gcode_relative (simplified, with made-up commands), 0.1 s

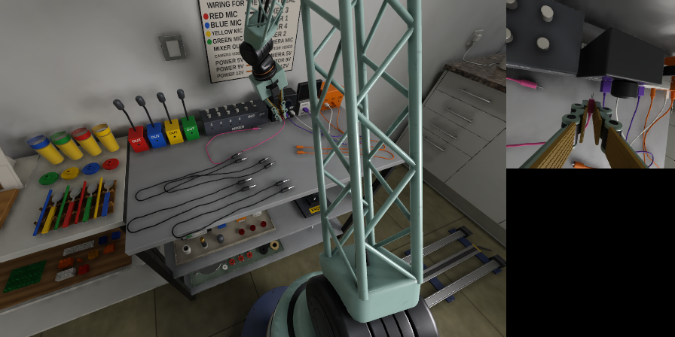R 771 -247 81, 9 -42 -91, -3 -91 42, 10. Base. Head -22 47. Camera 53 181 607, 63 -25 -74, -37 -93 0

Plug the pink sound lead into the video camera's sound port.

G91 G1 X4.5 Y-0.7 Z-6.4 A0.0 B0.0 C0.0 S0.5
